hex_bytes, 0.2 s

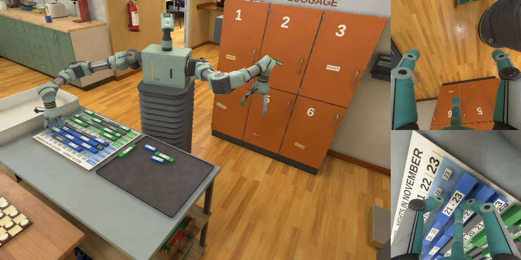R -783 865 1216, -1 100 -3, 51 3 86, 19, tips 0 -25 147, 7 12 143, -7 12 142. L 387 647 1227, 0 100 0, -98 0 21, 142, tips 0 82 147, 71 -41 147, -71 -41 147. Base. Camera 904, 3 56 83, 100 -6 0

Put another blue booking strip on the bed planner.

800800800800800800D488007D980582D80C8057D380B804800800800800800800000800800800800800800800800800800800800
